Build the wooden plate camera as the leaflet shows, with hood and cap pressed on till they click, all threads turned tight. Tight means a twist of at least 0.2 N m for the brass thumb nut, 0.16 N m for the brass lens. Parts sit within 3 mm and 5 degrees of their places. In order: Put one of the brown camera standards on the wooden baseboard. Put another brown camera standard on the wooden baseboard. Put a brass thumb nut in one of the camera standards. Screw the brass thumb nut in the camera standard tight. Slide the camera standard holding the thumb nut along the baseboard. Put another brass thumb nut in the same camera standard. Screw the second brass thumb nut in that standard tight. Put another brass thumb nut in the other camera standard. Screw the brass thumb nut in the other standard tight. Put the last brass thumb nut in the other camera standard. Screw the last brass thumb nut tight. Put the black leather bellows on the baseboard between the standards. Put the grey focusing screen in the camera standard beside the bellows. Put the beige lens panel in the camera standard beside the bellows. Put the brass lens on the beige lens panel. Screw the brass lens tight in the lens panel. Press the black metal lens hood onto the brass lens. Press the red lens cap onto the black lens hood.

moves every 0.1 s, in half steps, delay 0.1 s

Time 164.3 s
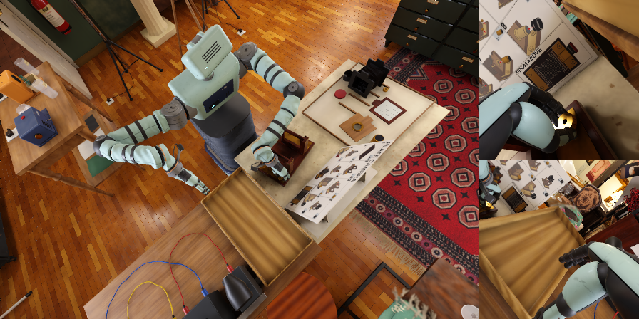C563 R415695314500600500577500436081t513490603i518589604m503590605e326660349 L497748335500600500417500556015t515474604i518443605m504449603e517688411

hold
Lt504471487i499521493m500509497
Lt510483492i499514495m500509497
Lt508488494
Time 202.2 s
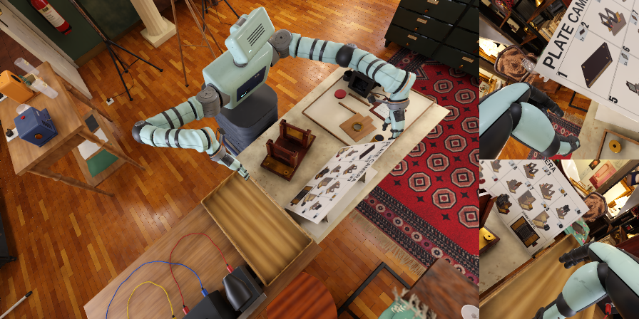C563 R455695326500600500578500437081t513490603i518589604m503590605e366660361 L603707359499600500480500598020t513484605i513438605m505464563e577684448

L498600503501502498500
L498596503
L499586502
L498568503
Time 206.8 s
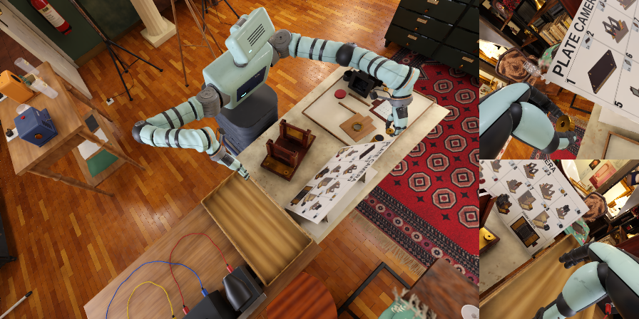C563 R455695327500600500578500437081t513490603i518589604m503590605e366660361 L604699358500600500481500598011t513477604i513445605m506462553e576680446

L499444504
L499470504
L498490503
hold
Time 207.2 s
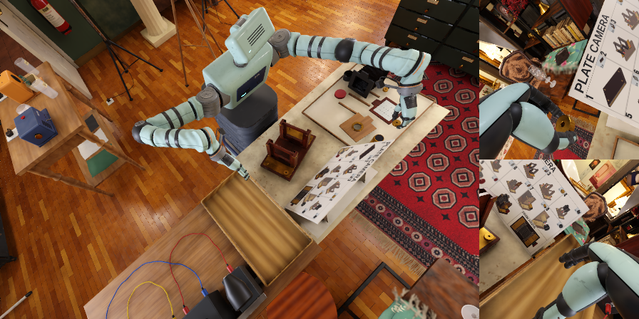C563 R455695327500600500578500437081t513490603i518589604m503590605e366660361 L604687358500600500481500598011t513477604i513445605m506462553e574673443

hold
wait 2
B498498500
B491490500
B481479500
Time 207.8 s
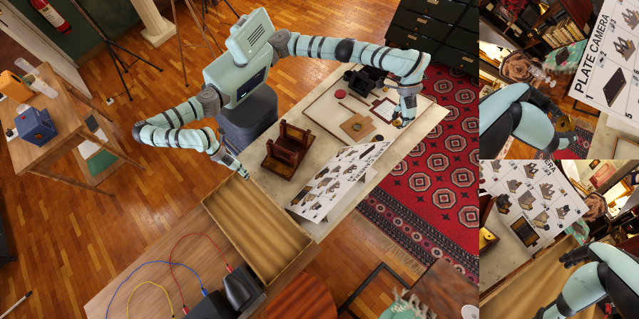C563 R455695327500600500578500437081t513490603i518589604m503590605e365661361 L604687358500600500481500598011t513477604i513445605m506462553e573673443

B472470499
B466463499
B462458499
B460457499
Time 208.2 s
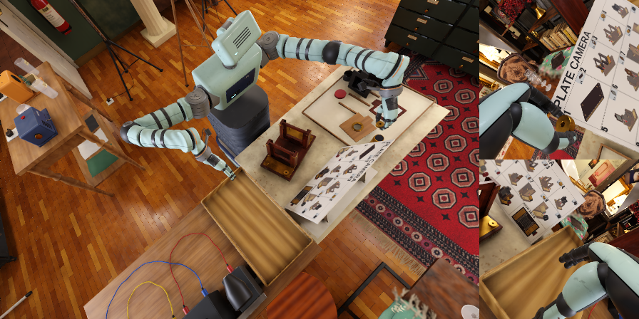C563 R438694327500600500577500437081t513490603i518589604m503590605e348661363 L587687359500600499481501598011t513477604i513445605m506462553e557673444

B462459499
B467464499
B474471499
B483481500
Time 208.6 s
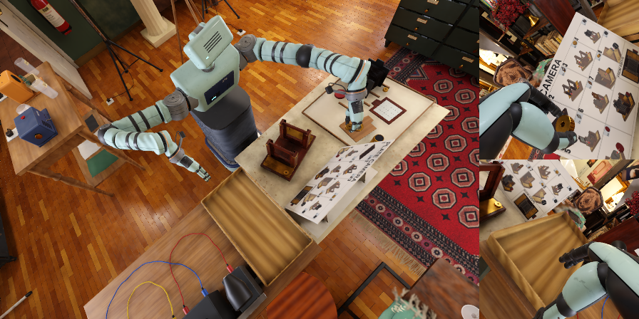C563 R415695328500600500577500437081t513490603i518589604m503590605e324660363 L564687359500600500482500598011t513477604i513445605m506462553e532673444

B492491500
hold
hold
hold
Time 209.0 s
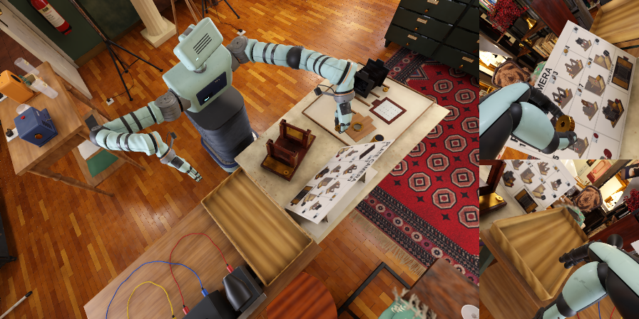C563 R406695328500600500577500436081t513490603i518589604m503590605e318660362 L555687359500600500482500598011t513477604i513445605m506462553e525673443

hold
hold
hold
hold
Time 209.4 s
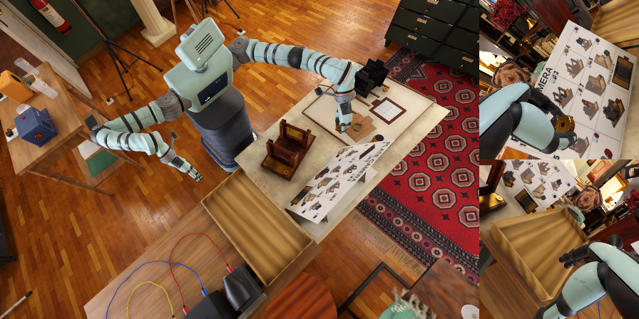C563 R406695328500600500577500436081t513490603i518589604m503590605e317661363 L555687359500600500482500598011t513477604i513445605m506462553e525673444

L476498502500490500500
L444496501500480500500
L422496501500472500500
L410494500500466500500
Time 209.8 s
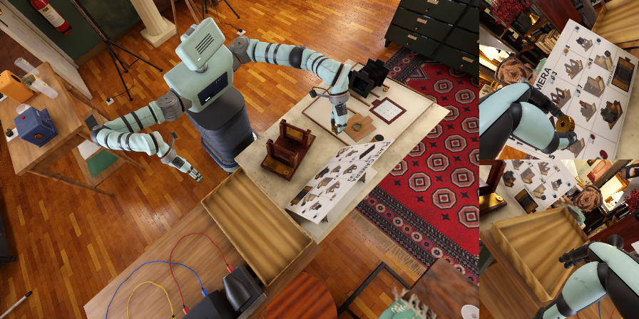C563 R407695328500600500577500436081t513490603i518589604m503590605e317661363 L549687359500600500474500597011t513477604i513445605m506462553e527674446

L406496499500464500500
L402496497500464503500
L404496495500464503500
L405496496500462500500
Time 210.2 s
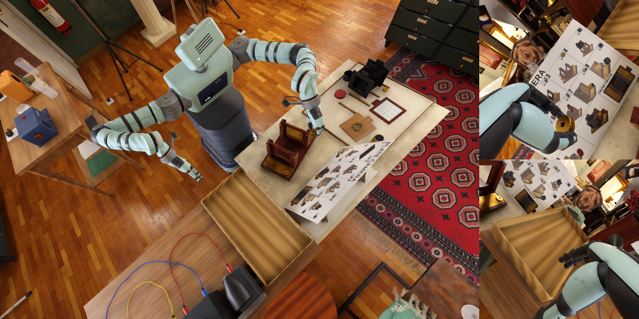C563 R406695328500600500577500436081t513490603i518589604m503590605e317660363 L532687358501600500452501588011t513477604i513445605m506462553e527672446

L404496498500462500500
L404494498500464503500
L404496498500464503500
L404500498500462500500
